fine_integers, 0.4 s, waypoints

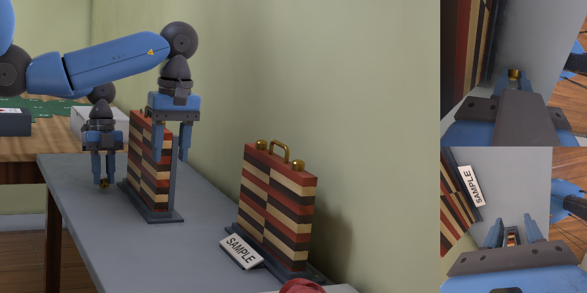R 489 -285 198, -1 0 -100, -100 0 1, 44. L 447 101 31, 2 -28 -96, -100 -8 0, 25. Base. Camera 85 -1489 520, 38 90 -23, 93 -37 9
48861,-28523,19774,22160,-22240,-81,4407,44728,10123,3107,21515,-19913,3052,2451,0,0,0

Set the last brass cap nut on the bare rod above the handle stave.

48861,-28524,19773,22162,-22243,-86,4407,43773,9447,3052,23089,-21365,-49,0,-11,8,1
